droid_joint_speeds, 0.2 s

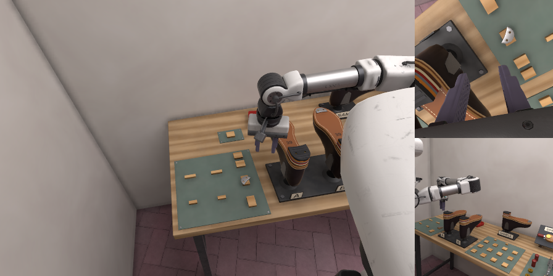R joints 29 102 -87 125 -78 86 -76, 561 220 206, 0 -1 -100, 14 99 -1, 37. Torso joints 676. Base. Camera 27 314 814, 69 11 -72, 7 -99 -9

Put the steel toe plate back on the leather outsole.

[-0.46, -0.16, -0.47, -0.27, -0.38, -0.27, 0.81, 0.66, 0.000, 0.000, 0.000, 0.00]
